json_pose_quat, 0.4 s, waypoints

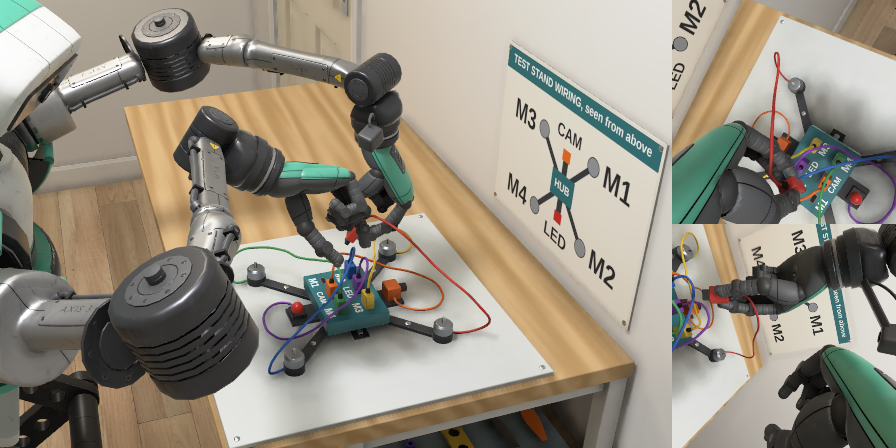R 497 -137 206, 35 -46 -82, 90 40 16, 17, tips 15 25 124, 15 70 126, 6 43 74, -10 40 66, -21 39 59. L 557 1 143, -48 24 -84, -79 30 54, 8, tips 15 -36 124, 23 -58 125, 6 -58 126, -10 -42 56, -22 -42 51. Base. Camera 211 -981 779, 26 82 -52, 95 -31 0
{"right": {"position": [0.497, -0.137, 0.206], "rotation": [0.287, 0.538, 0.787, -0.095], "gripper": 0.017, "thumb": [0.015, 0.025, 0.124], "index": [0.015, 0.070, 0.126], "middle": [0.006, 0.043, 0.074], "ring": [-0.010, 0.040, 0.066], "little": [-0.021, 0.039, 0.059]}, "left": {"position": [0.557, 0.001, 0.143], "rotation": [0.140, 0.539, -0.794, -0.244], "gripper": 0.008, "thumb": [0.015, -0.036, 0.124], "index": [0.023, -0.058, 0.125], "middle": [0.006, -0.058, 0.126], "ring": [-0.010, -0.042, 0.056], "little": [-0.022, -0.042, 0.051]}, "base": [0.000, 0.000, 0.000]}

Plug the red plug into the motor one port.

{"right": {"position": [0.509, -0.187, 0.191], "rotation": [0.175, 0.630, 0.752, -0.081], "gripper": 0.016, "thumb": [0.015, 0.024, 0.124], "index": [0.014, 0.070, 0.126]}, "left": {"position": [0.529, 0.036, 0.121], "rotation": [0.084, 0.620, -0.767, -0.142], "gripper": 0.000, "thumb": [0.017, -0.054, 0.118], "index": [0.022, -0.049, 0.122], "middle": [0.006, -0.048, 0.121], "little": [-0.021, -0.041, 0.051]}}
